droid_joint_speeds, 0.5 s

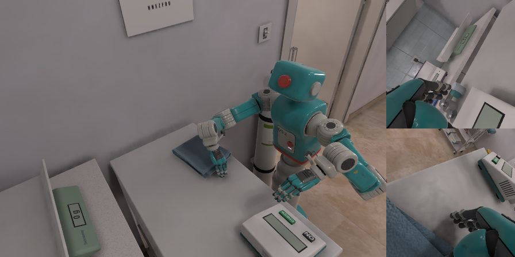R joints 86 14 -46 67 78 -103 -45, 420 -40 862, 0 -21 -98, -2 98 -21, 63, tips 10 -8 81, 14 69 82, 3 70 83, -8 70 80, -19 69 68. L joints 80 65 -26 101 78 -81 10, 411 250 993, 33 -10 -94, -90 28 -34, 63, tips 10 8 81, 14 -69 82, 3 -70 83, -8 -70 80, -19 -69 68. Torso joints 212. Camera 821 489 1573, -39 -68 -62, -83 55 -8

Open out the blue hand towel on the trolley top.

[-0.05, 0.01, -0.01, 0.00, -0.02, 0.04, -0.03, 0.00, 0.000, 0.000, 0.000, 0.000, 0.000, 0.000, 0.000, 0.000, 0.000, 0.000, 0.000, 0.000, 0.000, 0.000, 0.000, 0.00, -0.01, -0.01, -0.01, -0.01, 0.00, -0.01, 0.00, 0.000, 0.000, 0.000, 0.000, 0.000, 0.000, 0.000, 0.000, 0.000, 0.000, 0.000, 0.000, 0.000, 0.000, 0.000, 0.000]
